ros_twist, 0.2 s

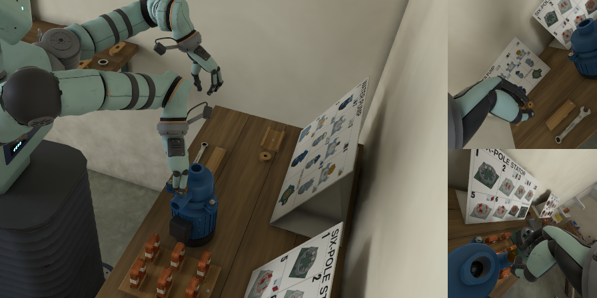R 510 -76 226, 0 0 -100, 35 -94 0, 7, tips 15 25 91, 15 53 92, 6 36 61. L 481 237 267, 0 1 -100, -99 14 0, 16, tips 13 -25 105, 18 -53 105, 3 -54 105. Base. Camera 702 -716 938, -12 74 -67, 97 23 8

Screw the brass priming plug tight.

right_twist: {linear: {x: 0.003, y: -0.002, z: 0.002}, angular: {x: -0.01, y: 0.01, z: 1.80}}
right_gripper: {position: 0.007}
right_thumb: {thumb_x: 0.000, thumb_y: 0.000, thumb_z: 0.000}
right_index: {index_x: 0.000, index_y: 0.000, index_z: 0.000}
right_middle: {middle_x: 0.000, middle_y: 0.000, middle_z: 0.000}
left_twist: {linear: {x: 0.000, y: 0.000, z: 0.000}, angular: {x: 0.00, y: 0.00, z: 0.00}}
left_gripper: {position: 0.016}
left_thumb: {thumb_x: 0.000, thumb_y: 0.000, thumb_z: 0.000}
left_index: {index_x: 0.000, index_y: 0.000, index_z: 0.000}
left_middle: {middle_x: 0.000, middle_y: 0.000, middle_z: 0.000}
cmd_vel: {linear: {x: 0.000, y: 0.000}, angular: {z: 0.00}}
